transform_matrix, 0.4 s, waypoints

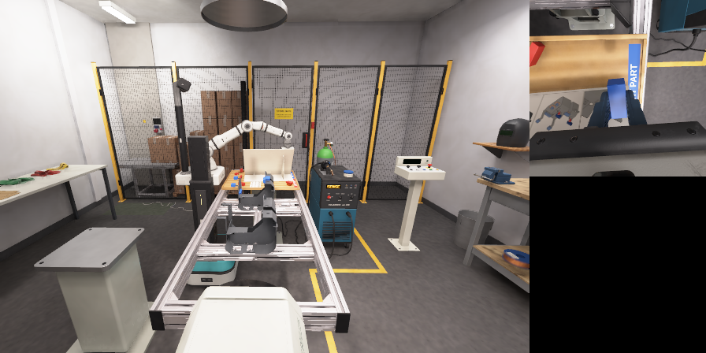R 191 -700 179, 0 -2 -100, 7 -100 2, 22. Base. Camera -1794 -531 638, 96 2 -30, 2 -100 0
matrix: 0.997 0.072 -0.001 0.191 0.072 -0.997 -0.018 -0.700 -0.002 0.018 -1.000 0.179; gripper: 0.022
base: 0.000 0.000 0.000

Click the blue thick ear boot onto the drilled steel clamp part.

matrix: 0.999 0.054 -0.004 0.116 0.054 -0.998 -0.011 -0.650 -0.004 0.011 -1.000 0.296; gripper: 0.000
